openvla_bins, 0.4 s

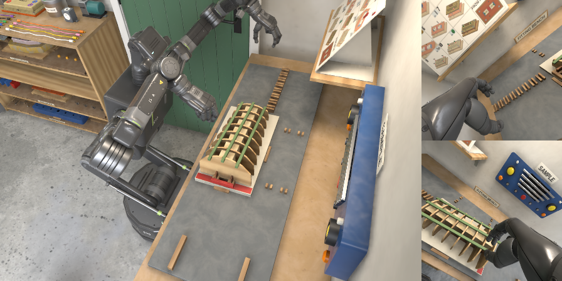R -17 -82 1125, 9 62 78, 93 22 -28, 16, tips 15 31 124, 23 62 125, 6 62 125, -10 40 66, -21 39 60. L 236 -425 1424, 7 62 78, -93 -25 28, 62, tips 15 -8 124, 24 -85 126, 7 -85 126, -10 -40 66, -21 -39 59. Base. Camera 1071, -8 -64 -76

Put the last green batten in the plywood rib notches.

127 128 127 128 128 128 42 128 128 128 128 128 128 128 128 128 128 128 128 128 128 128 128 128 128 128 128 128 166 128 128 128 128 128 128 128 128 128 128 128 128 128 128 128 128 128 128
